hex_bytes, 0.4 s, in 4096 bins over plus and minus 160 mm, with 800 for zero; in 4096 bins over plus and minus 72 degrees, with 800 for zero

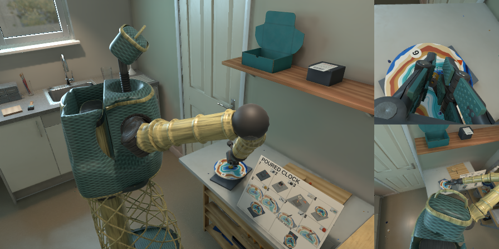R 217 919 1227, -4 69 73, 100 0 6, 14. Base. Camera 1060, -2 49 87, 100 4 0

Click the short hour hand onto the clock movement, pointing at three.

81F80F822800800800EBA800800800
